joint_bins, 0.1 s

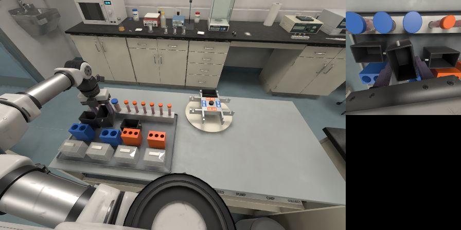R joints -89 107 100 91 73 80 -11, 635 387 128, 0 0 -100, 21 -98 0, 56. Torso joints 677. Base. Head 6 50. Camera 246 8 614, 64 7 -77, 11 -99 0

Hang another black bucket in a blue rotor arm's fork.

128 132 124 127 124 132 129 106 128 128 128 128 128 128
